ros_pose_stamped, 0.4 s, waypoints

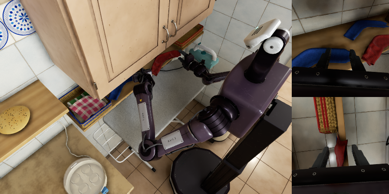R 571 -279 1133, 96 -27 -11, -10 3 -99, 55. L 618 94 1229, 75 -43 -50, -50 -87 0, 44. Base. Camera -4 674 2140, 41 -42 -81, -73 -68 -2
right_pose: {position: {x: 0.5709, y: -0.2785, z: 1.1326}, orientation: {x: -0.449, y: 0.593, z: -0.534, w: 0.402}}
right_gripper: {position: 0.0552}
left_pose: {position: {x: 0.6183, y: 0.0936, z: 1.2287}, orientation: {x: 0.836, y: -0.224, z: 0.484, w: 0.129}}
left_gripper: {position: 0.0443}
base: {forward: 0.0000, left: 0.0000, turn_left: 0.000}

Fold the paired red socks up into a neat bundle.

right_pose: {position: {x: 0.5797, y: -0.2807, z: 1.1391}, orientation: {x: -0.447, y: 0.593, z: -0.535, w: 0.403}}
right_gripper: {position: 0.0432}
left_pose: {position: {x: 0.6182, y: 0.0937, z: 1.2288}, orientation: {x: 0.836, y: -0.224, z: 0.484, w: 0.129}}
base: {forward: 0.0000, left: -0.0001, turn_left: 0.000}
